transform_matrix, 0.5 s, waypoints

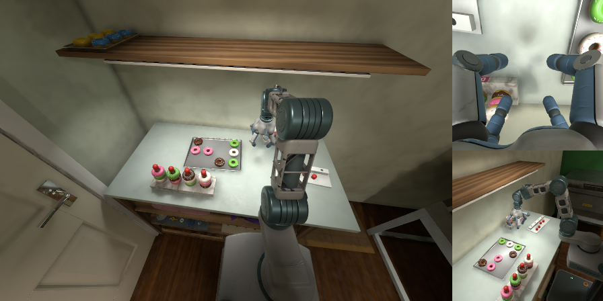R 632 65 130, 16 -3 -99, 69 72 9, 84, tips 0 -52 158, 51 0 157, 0 51 157, -51 0 158. Base. Camera 18 174 707, 66 9 -75, 14 -99 0
matrix: -0.710 0.687 0.155 0.632 0.692 0.722 -0.027 0.065 -0.130 0.088 -0.988 0.130; gripper: 0.084; thumb: 0.000 -0.052 0.158; index: 0.051 0.000 0.157; middle: 0.000 0.051 0.157; ring: -0.051 0.000 0.158
base: 0.000 0.000 0.000

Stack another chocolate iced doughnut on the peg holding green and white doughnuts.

matrix: -0.728 0.672 0.139 0.555 0.677 0.736 -0.012 0.241 -0.111 0.085 -0.990 0.098
